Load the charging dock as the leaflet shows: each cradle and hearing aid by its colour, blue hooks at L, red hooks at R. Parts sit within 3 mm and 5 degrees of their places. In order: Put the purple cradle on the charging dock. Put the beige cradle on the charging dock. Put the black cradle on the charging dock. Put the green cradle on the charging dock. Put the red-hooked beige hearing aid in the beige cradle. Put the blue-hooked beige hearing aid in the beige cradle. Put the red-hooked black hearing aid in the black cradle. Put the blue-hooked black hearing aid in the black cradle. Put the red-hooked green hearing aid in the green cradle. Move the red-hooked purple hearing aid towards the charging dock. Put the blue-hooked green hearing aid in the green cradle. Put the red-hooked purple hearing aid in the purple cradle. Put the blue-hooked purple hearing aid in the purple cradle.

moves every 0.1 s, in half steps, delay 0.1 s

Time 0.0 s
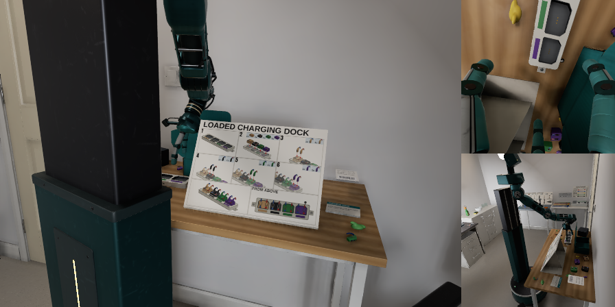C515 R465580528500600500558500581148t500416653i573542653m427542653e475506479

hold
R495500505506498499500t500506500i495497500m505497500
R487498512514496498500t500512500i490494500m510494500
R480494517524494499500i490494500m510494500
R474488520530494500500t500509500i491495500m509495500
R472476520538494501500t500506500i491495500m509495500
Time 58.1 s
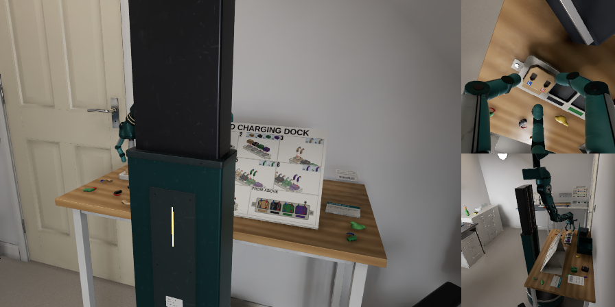C515 R405593552500600500596500473065t500460652i535520653m464521653e465521499

hold
hold
R507484507507490497500t500498501i501501500m499501500
R514468515513480494500
R520454522522470492500t500498500
R526442527526464489500
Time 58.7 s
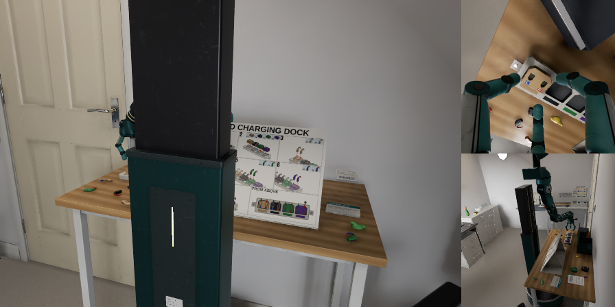C515 R406590553502600505598499480066t500459653i536521653m464521653e466522499

R531428532533456484500
R536418535538450480500
R540412536542448479500
R542408536543448477500
R547408535543450475500
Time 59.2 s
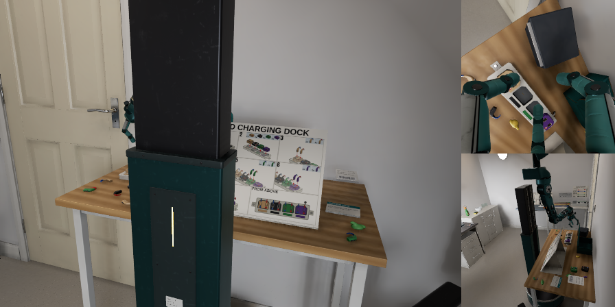C515 R415570563507592538597485519068t500458652i536521653m464521653e471524495

R549406535545452476500
R552406536545452474500
R559406535546454472500
R569406533548458470500
R582408531550462470500
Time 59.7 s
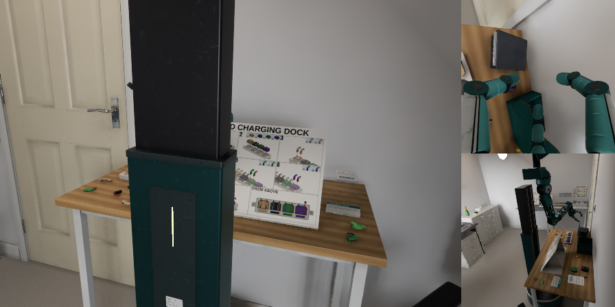C515 R427547572501571571577454544068t500458652i536521653m463521653e476526490

R595418525549470474500
R606428519547480476500
R615438515543486473500
R620450509541488467500
R626464502536490456500
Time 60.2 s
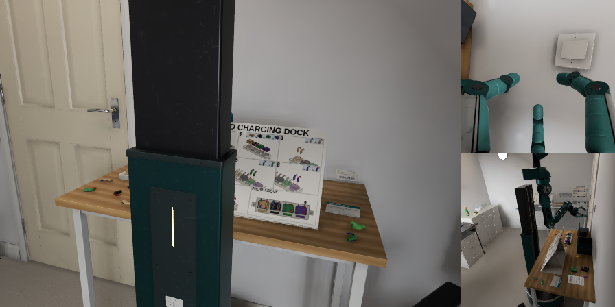C515 R454522579491533594546418533068t500458652i536521653m463521653e486528480

R625480494532490445500
R622496487522490435500
R617510482512488431500
R614524476500488431500
R613534470490488431500
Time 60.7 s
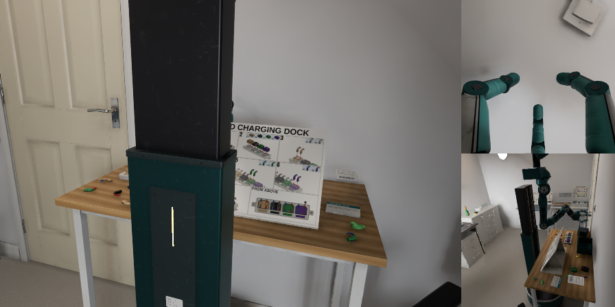C515 R483517577490515598502401515068t500458652i536521653m463521653e487528467

R614542464480488433500
R615548458472486440500
R614552455466484449500
R614556454461482458500
R612558453459478468500
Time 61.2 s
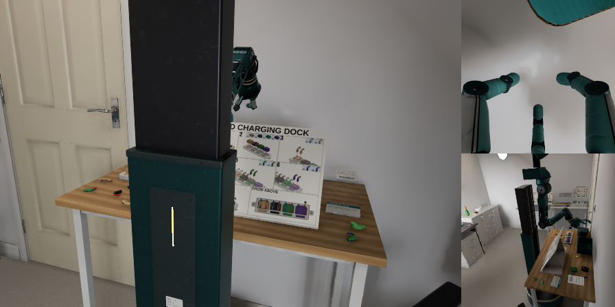C515 R516529565489540591442423527068t500458652i536521653m463521653e484528469

R612560453459474478500
R610566455459468491500
R605572456461462503500
R598578465465462512500
R588582473467464516500
